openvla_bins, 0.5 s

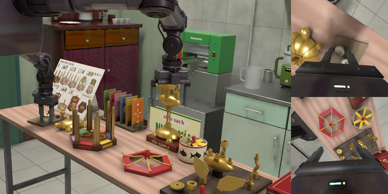R 85 20 1315, -4 96 26, 95 -4 30, 110. L -486 104 1815, -4 96 26, -92 -14 36, 46. Base. Camera 1392, 4 -96 -26

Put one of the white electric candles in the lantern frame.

128 128 128 128 128 128 255 128 128 129 128 128 128 62 128 128 128
